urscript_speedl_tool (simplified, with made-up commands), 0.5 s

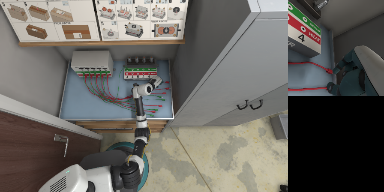R 93 1113 505, 40 91 6, 36 -21 91, 10, tips 15 29 124, 15 65 125, 6 44 74, -10 40 66, -21 39 59. Base. Camera 2094, -1 94 34, 100 1 0

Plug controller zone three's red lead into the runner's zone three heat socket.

speedl(in_tool([-0.084, -0.051, 0.046, 0.12, -0.76, -0.48]), a=5)
rq_move(228)
set_thumb([0.000, 0.000, 0.000])
set_index([0.000, 0.000, 0.000])
set_middle([0.000, 0.000, 0.000])
set_ring([0.000, 0.000, 0.000])
set_little([0.000, 0.000, 0.000])
set_base([0.000, 0.000, 0.000])
